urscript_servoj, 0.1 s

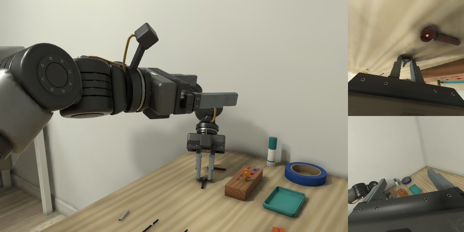R joints 9 75 25 141 -49 -31 -62, 507 -404 312, 98 19 -7, 18 -98 -13, 110. L joints 90 -24 -140 20 -20 71 68, 613 -159 16, -26 -49 -83, 89 -46 -1, 23. Torso joints 557. Camera 302 -857 392, 29 92 -25, 95 -30 0
servoj([0.1583, 1.3069, 0.4368, 2.4647, -0.8472, -0.5354, -1.0836]) # right
rq_move(0) # right
servoj([1.5647, -0.4126, -2.4361, 0.3571, -0.3547, 1.2320, 1.1830]) # left
rq_move(202) # left
set_torso([0.557])

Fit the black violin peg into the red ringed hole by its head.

servoj([1.5697, -0.4086, -2.4279, 0.3718, -0.3635, 1.2220, 1.1761]) # left
rq_move(209) # left
